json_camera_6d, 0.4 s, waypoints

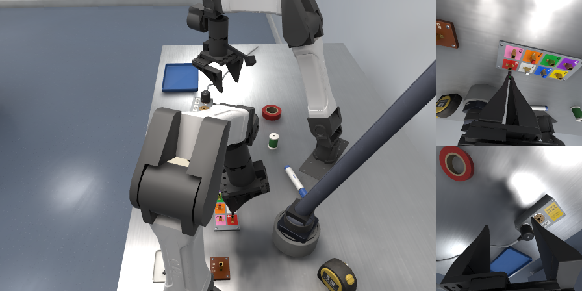R 33 -188 1090, -1 76 65, -64 50 -58, 75. L 32 141 809, 26 73 63, -4 -65 76, 5. Camera 687, 0 -76 -66
{"right": {"position": [0.033, -0.188, 1.090], "rotation": [0.767, 0.423, -0.482, -0.642, 0.499, -0.583], "gripper": 0.075}, "left": {"position": [0.032, 0.141, 0.809], "rotation": [-0.965, 0.222, 0.141, -0.038, -0.647, 0.761], "gripper": 0.005}}

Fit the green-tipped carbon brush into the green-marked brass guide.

{"right": {"position": [0.033, -0.188, 1.090], "rotation": [0.767, 0.423, -0.482, -0.641, 0.499, -0.583], "gripper": 0.075}, "left": {"position": [0.015, 0.112, 0.832], "rotation": [-0.984, 0.167, 0.058, -0.046, -0.563, 0.825], "gripper": 0.000}}
